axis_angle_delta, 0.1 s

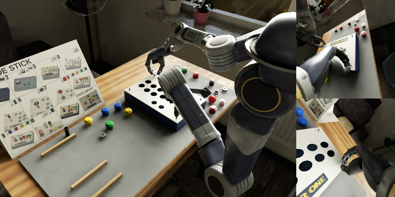R 619 -131 85, 0 0 -100, 92 40 0, 16, tips 16 32 124, 23 61 125, 7 63 125, -10 43 56, -22 42 51. L 357 35 101, 0 0 -100, -46 89 0, 15, tips 15 -32 124, 24 -61 125, 6 -63 125, -10 -43 56, -22 -42 51. Base. Camera -35 630 715, 53 -58 -62, -73 -68 2

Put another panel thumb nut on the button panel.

right position: 0.0 0.0 0.0; gripper: 0.1; thumb: 0.1 1.9 -0.6; index: -0.2 -1.0 -0.3; middle: -0.1 -1.2 -0.5; ring: 0.0 -0.1 0.1; little: 0.1 -0.1 0.1
left position: -0.1 -0.1 -0.3; gripper: 0.0; thumb: 0.3 -2.7 -1.1; index: -0.2 1.3 -0.5; middle: -0.1 1.4 -0.7; ring: 0.0 0.0 0.0; little: 0.0 0.0 0.0
base: 0.0 0.0 0.0
